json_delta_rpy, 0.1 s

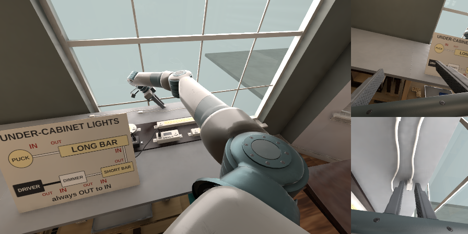R 663 -590 21, -35 -46 -82, 79 -61 0, 26. L 461 471 274, 76 -55 -35, -45 -83 32, 128. Base. Head -50 41. Camera 108 -65 569, 48 -58 -65, -77 -64 0

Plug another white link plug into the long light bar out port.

{}
